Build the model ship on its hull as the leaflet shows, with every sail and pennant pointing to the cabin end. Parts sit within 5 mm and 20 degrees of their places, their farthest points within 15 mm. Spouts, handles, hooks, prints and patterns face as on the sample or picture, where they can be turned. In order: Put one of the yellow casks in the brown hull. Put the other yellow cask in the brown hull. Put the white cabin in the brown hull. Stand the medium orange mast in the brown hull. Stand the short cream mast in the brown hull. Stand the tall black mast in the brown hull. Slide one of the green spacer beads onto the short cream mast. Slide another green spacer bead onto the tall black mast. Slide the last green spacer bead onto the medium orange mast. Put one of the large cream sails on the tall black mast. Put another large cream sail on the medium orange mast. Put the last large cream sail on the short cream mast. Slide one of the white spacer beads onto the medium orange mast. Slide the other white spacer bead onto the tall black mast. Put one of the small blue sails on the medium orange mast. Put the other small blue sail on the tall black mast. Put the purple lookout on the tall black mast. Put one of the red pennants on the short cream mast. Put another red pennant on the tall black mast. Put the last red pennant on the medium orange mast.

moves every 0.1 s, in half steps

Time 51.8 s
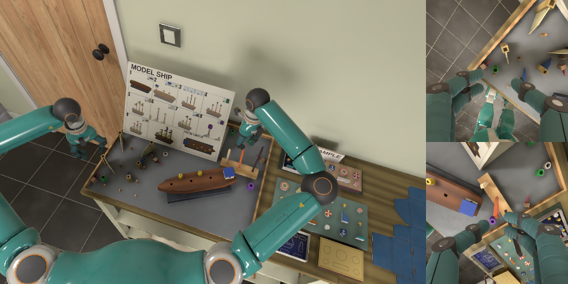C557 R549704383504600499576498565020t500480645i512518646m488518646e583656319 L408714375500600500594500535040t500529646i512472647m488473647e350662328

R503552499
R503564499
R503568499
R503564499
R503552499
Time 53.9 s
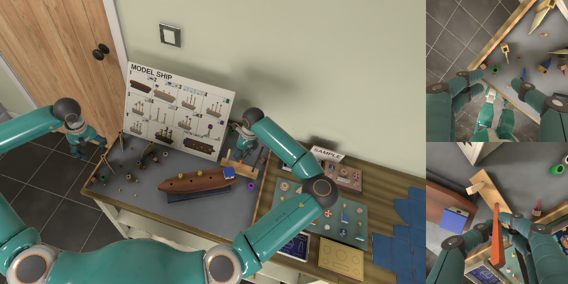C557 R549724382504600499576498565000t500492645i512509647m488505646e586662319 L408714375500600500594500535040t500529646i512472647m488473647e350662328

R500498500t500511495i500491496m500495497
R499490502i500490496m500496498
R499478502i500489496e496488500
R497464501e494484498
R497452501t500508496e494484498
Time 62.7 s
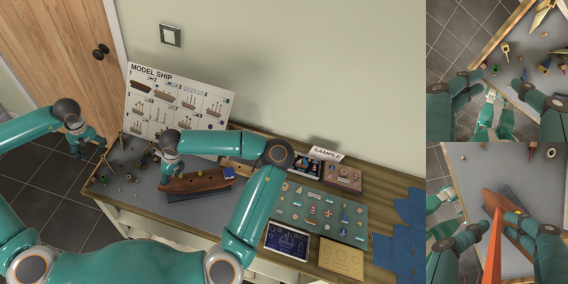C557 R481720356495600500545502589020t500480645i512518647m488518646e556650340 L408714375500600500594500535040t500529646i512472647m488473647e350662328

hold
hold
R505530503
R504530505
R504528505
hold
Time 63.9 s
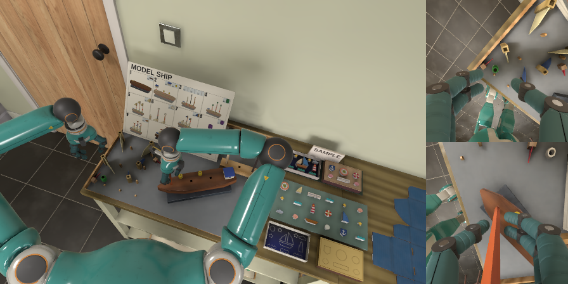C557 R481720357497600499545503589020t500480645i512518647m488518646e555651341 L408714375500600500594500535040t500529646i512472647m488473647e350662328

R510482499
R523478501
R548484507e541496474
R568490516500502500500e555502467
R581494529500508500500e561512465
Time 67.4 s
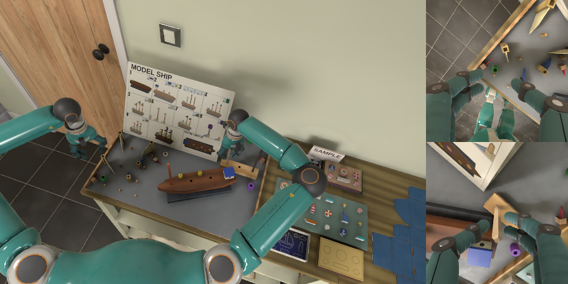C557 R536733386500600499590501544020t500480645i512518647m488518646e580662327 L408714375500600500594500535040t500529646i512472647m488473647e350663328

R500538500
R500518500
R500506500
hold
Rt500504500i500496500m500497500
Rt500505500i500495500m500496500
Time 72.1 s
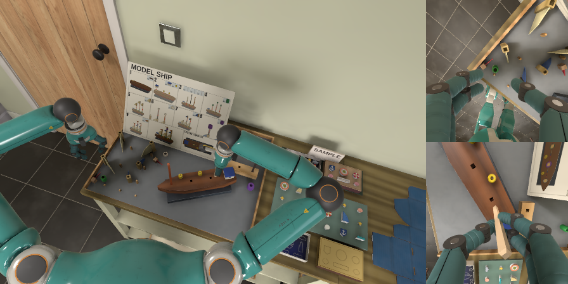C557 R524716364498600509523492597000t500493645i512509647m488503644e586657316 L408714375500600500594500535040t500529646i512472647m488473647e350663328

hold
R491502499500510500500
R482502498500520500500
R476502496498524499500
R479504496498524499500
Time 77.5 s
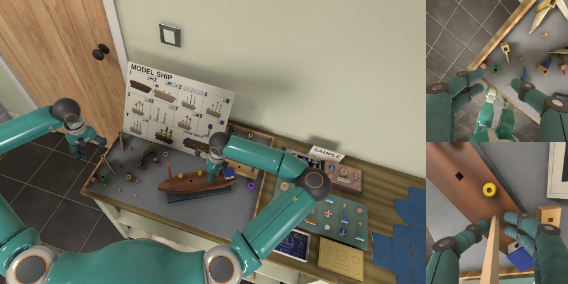C557 R519734364498600499540502592020t500481646i512518647m488518646e582661325 L408714375500600500594500535040t500529646i512472647m488473647e350662328

R499502502
R499496502
R500488500
R500476500500506500500
R502460501500514500500
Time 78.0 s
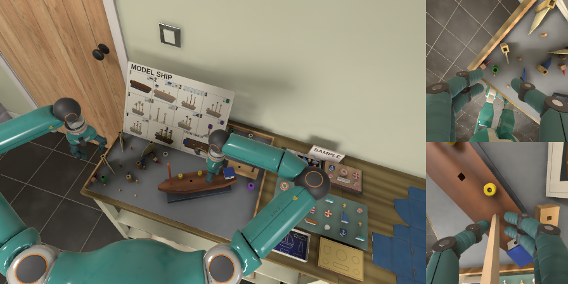C557 R519732364499600498541503591020t500481646i512518647m488518646e581661325 L408714375500600500594500535040t500529646i512472647m488473647e350662328

R507440497501516498500
R517422496501516498500
R537416498500516500500
R558418499500516500500e525486454
R571424512501516498500e519486460
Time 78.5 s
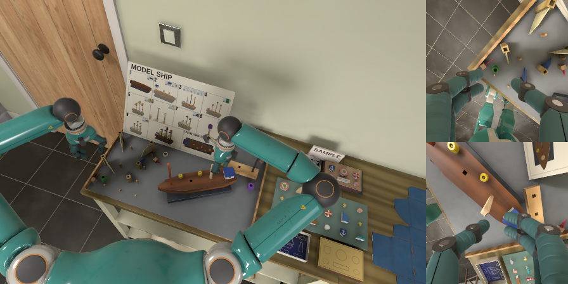C557 R525714364499600498554502584020t500481646i512518647m488518646e585656317 L408714375500600500594500535040t500529646i512472647m488473647e350662328

R575426527499516497500
R571428541498516499500
R569430545500516500500
R577440543501516498500
R586456537501516498500
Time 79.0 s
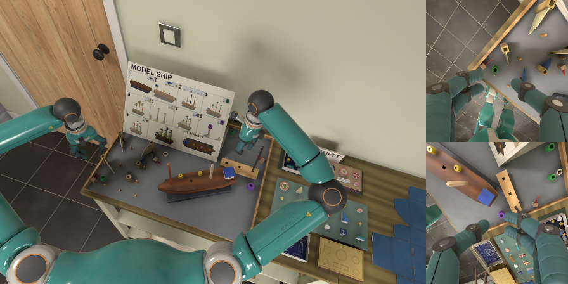C557 R544694373498600499566502575020t500481646i512518647m488518646e586655313 L408714375500600500594500535040t500529646i512472647m488473647e350662328

R589484529501516498500
R583508518501516498500
R557526508501516498500
R528532504501516498500
R509522501
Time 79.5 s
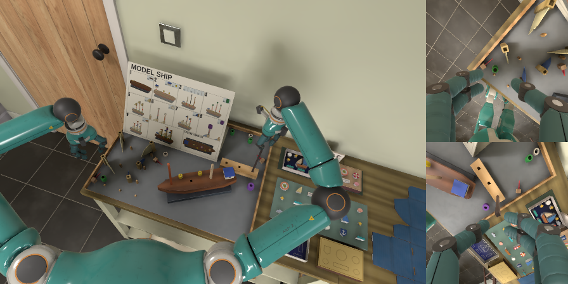C557 R564695378499600499577501564020t500481646i512518647m488518646e589658311 L408714375500600500594500535040t500529646i512472647m488473647e350662328

R502508501501504498500
hold
hold
R498502499500508500500
R498504499500516500500
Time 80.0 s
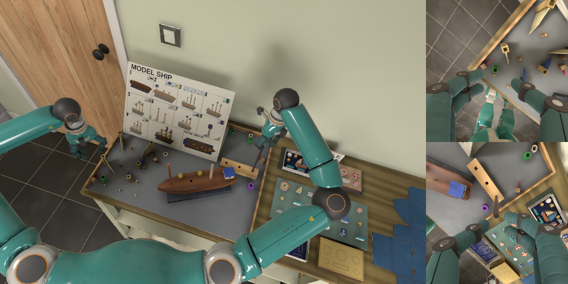C557 R564696378500600500580500561020t500481646i512518647m488518646e589658310 L408714375500600500594500535040t500529646i512472647m488473647e350662328

R498506499500512500500
R498508499
R500514500
R500522500
R499540502e504502493
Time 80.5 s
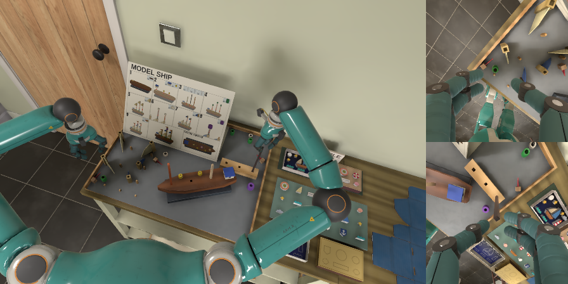C557 R564699377500600500583500556020t500481646i512518647m488518646e590659310 L408714375500600500594500535040t500529646i512472647m488473647e350662328

R499558502
R500564500
R501564498
R500552500
R500538500
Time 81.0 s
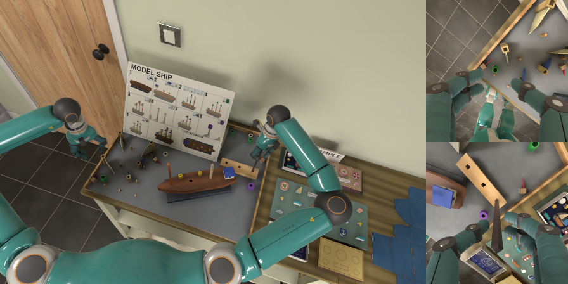C557 R564713377500600500583500556020t500481646i512518647m488518646e592662308 L408714375500600500594500535040t500529646i512472647m488473647e350662328

R500518500
R500506500
hold
Rt500506500i500495500m500496500
hold
Rt500506500i500494500m500496500
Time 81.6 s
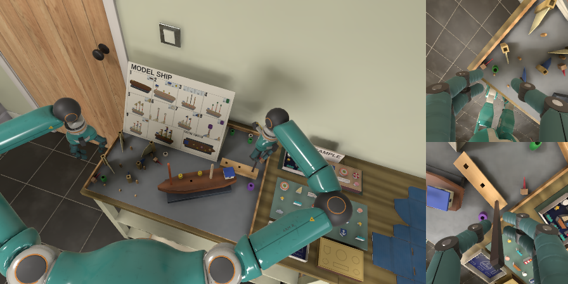C557 R564717378500600500583500556014t500485646i512515647m488516646e592662308 L408714375500600500594500535040t500529646i512472647m488473647e350662328

Rt500506500i500494500m500495500
Rt500506500i500494500
Rt500506500i500494500m500495500
Rt500505499i500494499m500495500
Rt500500499i500499499m500495500
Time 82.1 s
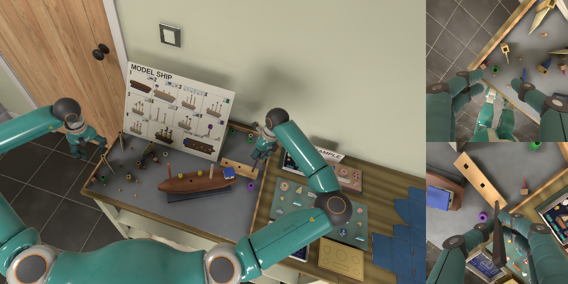C557 R564717378500600500583500556002t500491646i512510648m488510646e592662308 L408714375500600500594500535040t500529646i512472647m488473647e350662328

Rm500495500
Rt500505498i500495498m500499499
Rt500510497i500492498m500497498
Rt500513495i500490496m500495497
R500494500i500488496
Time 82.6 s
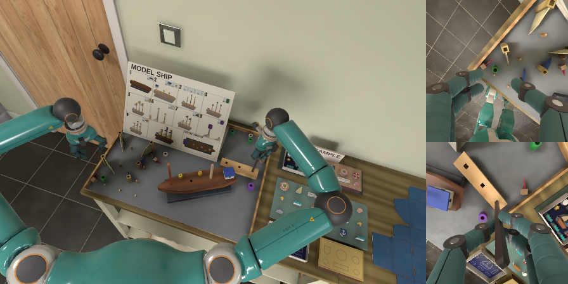C557 R564717378500600500583500556000t500494645i512510648m488504645e592662308 L408714375500600500594500535040t500529646i512472647m488473647e350662328

R500486500i500487494
R500472500i500487495
R500456500
R500448500
R500452500
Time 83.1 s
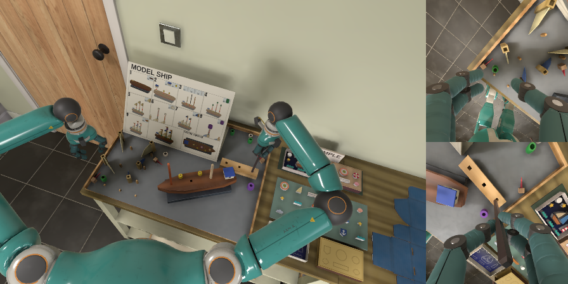C557 R564708378500600500583500556000t500494645i512510648m488503645e591661309 L408714375500600500594500535040t500529646i512472647m488473647e350662328

R500466500
R500478500
R500490500
hold
hold
hold
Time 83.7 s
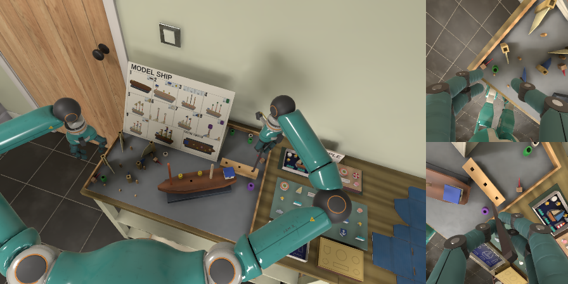C557 R564703378500600500583500556000t500494645i512510648m488503645e591660309 L408714375500600500594500535040t500529646i512472647m488473647e350662328

R498486499
R493468496
R480450487
R465440477e488474500
R445436467e487474501
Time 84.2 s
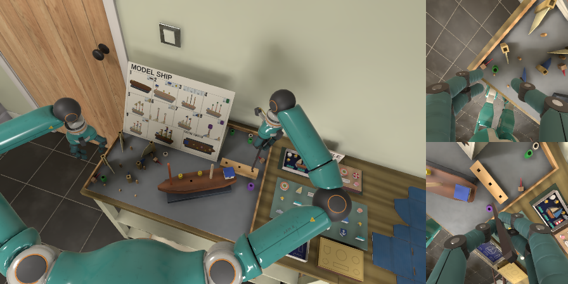C557 R561695376500600500583500556000t500494645i512510648m488503645e589657310 L408714375500600500594500535040t500529646i512472647m488473647e350662328

R433438459e486476503
R427444455500492500500t500508496i500486494e486476503
R422448454503482499500
R421450456504478500500
R422452459504478500500
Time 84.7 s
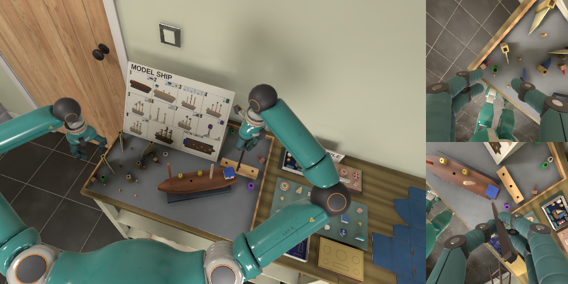C557 R540678364500600503576498565000t500494645i512510648m488503645e585650311 L408714375500600500594500535040t500529646i512472647m488473647e350662328

R419448464504478500500
R417448470504478500500
R413452479504478500500e454458523
R411466490507478500500e449458524
R418506502507478500500
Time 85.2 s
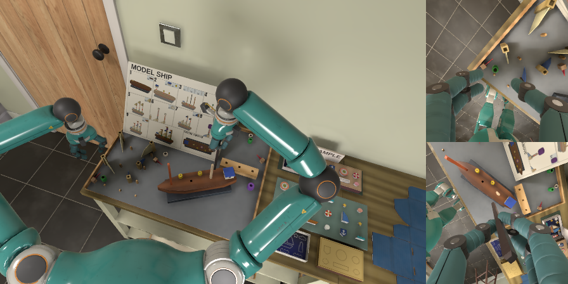C557 R517666358499600508561494579000t500494645i512510648m488503645e574640317 L408714375500600500594500535040t500529646i512472647m488473647e350662328

R430552512506478499500
R455582514504478500500
R475596510504478500500
R487592506
R493582503502496501500e511520505
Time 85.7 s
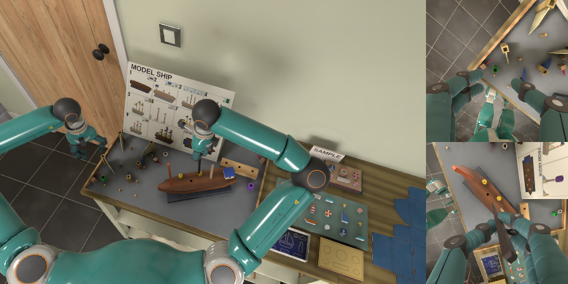C557 R506686360499599512546490588000t500494645i512510648m488503645e573644323 L408714375500600500594500535040t500529646i512472647m488473647e350662328

R496564502
R500542500
R500522500
hold
hold
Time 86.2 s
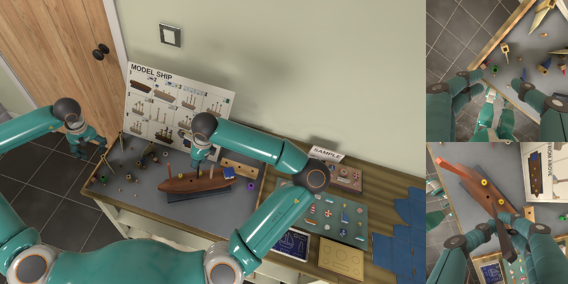C557 R505696360498599512546490588000t500494645i512510648m488503645e574647323 L408714375500600500594500535040t500529646i512472647m488473647e350662328

hold
R489500498
R479502496
R473504494500498500500t500508497i500485493
R474504493
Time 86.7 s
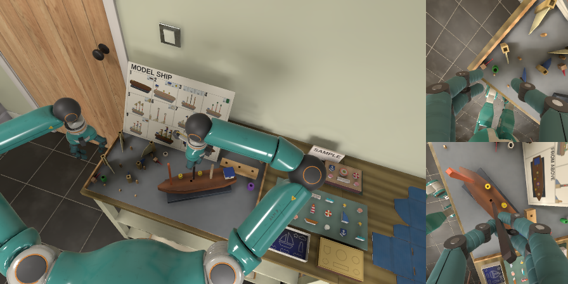C557 R501696360498599512546490588000t500494645i512509648m488503645e572646325 L408714375500600500594500535040t500529646i512472647m488473647e350662328

R484504495
R496506500
R500508500
R500508500
R500508500
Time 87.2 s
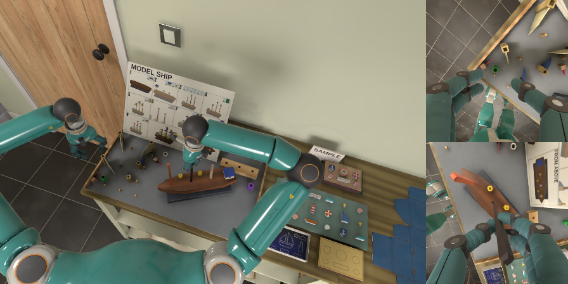C557 R499698359498599512546490588000t500493646i512509647m488503645e571646326 L408714375500600500594500535040t500529646i512472647m488473647e350662328

R500508500
R500512500
R500514500
R500512500
R502508501
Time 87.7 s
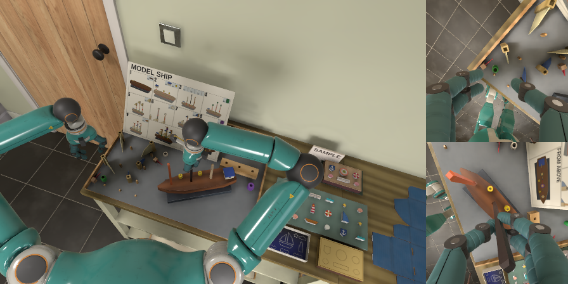C557 R499701359498599512546490588000t500493646i512509647m488503644e571647327 L408714375500600500594500535040t500529646i512472647m488473647e350662328

hold
hold
R500494500
R503486499
R514484504
R524486506
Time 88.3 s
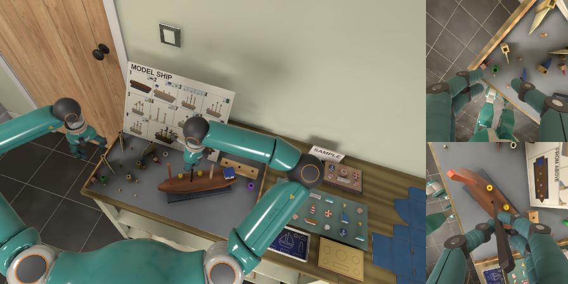C557 R501699359498599512545490588000t500493646i512509647m488503644e572647326 L408714375500600500594500535040t500529646i512472647m488473647e350663328

R527492506
R523496505
R514498504
hold
hold
hold
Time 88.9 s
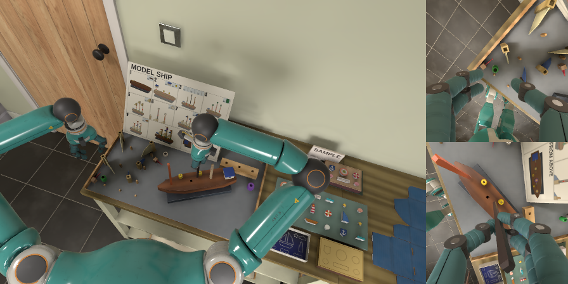C557 R505697361498599512546490588000t500493646i512509647m488503644e575648324 L408714375500600500594500535040t500529646i512472647m488473647e350662328

R488502497498498499500e491490503
R477502495496498500500
R472502496496498500500
R474504495496498500500
R485506497
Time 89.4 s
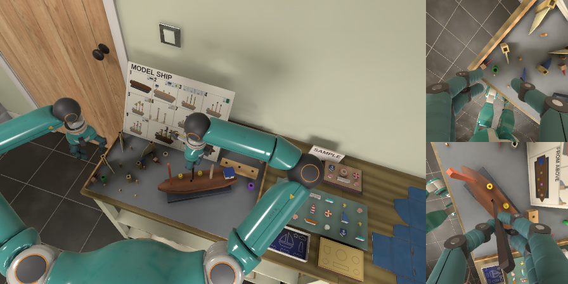C557 R501698360498600510544492589000t500493646i512509647m488503644e571646327 L408714375500600500594500535040t500529646i512472647m488473647e350662328

R494506498
R500506500
R500506500
R500508500
R500508500
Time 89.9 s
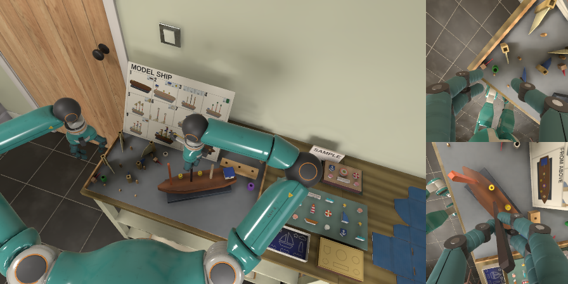C557 R499700359498600509544493590000t500493646i512509647m488503644e570646327 L408714375500600500594500535040t500529646i512472647m488473647e350662328

R500512500
R500514500
R500510500
Rt500509496i500487494
R502506501
hold
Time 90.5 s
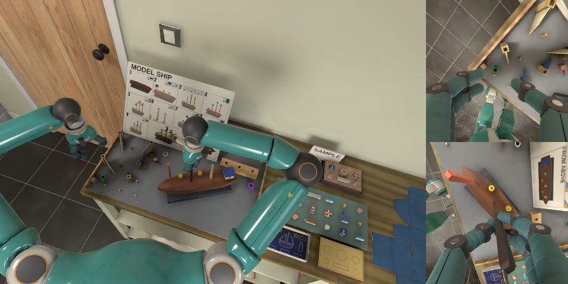C557 R499701359498600509544493589000t500493646i512509647m488503644e570647328 L408714375500600500594500535040t500529646i512472647m488473647e350662328

R502506501498498499500
R502514501493498500500t500507497i500488495m500499499
R501522498487500501500t500506497i500489495
R502524501486500503500t500506498i500489496m500500499
R502524501488500504500t500506498m500500501
